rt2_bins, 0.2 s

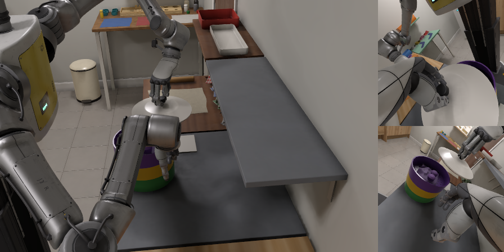R 452 -88 219, 0 0 -100, 9 100 0, 59, tips 12 13 134, 26 88 135, 7 89 135, -11 43 71. L 452 185 308, 0 0 -100, 48 88 0, 24, tips 15 -30 134, 26 -70 135, 6 -69 135, -12 -47 60. Base. Camera 464 -963 919, 6 84 -54, 100 -9 -3

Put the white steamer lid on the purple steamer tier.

0 128 128 128 128 128 128 109 128 128 128 128 128 128 128 128 128 128 128 128 115 122 117 127 127 125 233 128 128 128 128 128 128 128 128 128 128 128 128 128 128 128
